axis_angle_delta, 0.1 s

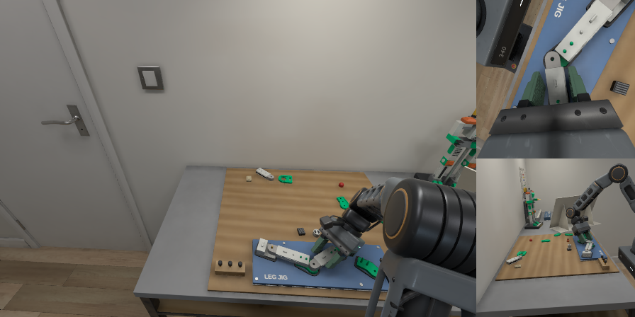R 385 -46 52, -36 53 -77, 83 55 -1, 42. Base. Camera 28 173 622, 82 6 -57, 7 -100 0

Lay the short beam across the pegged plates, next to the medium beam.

position: 0.0 0.0 1.0
